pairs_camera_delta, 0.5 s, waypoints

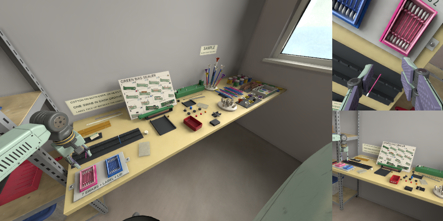R -398 228 525, -4 78 62, -49 53 -69, 48. Base. Camera 558, 0 -80 -59

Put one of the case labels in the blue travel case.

position x=-24 y=-45 z=+64 rotation rx=+0.0 ry=-25.8 rz=-20.2 | base forward=+0 left=+0 turn_left=+0.0
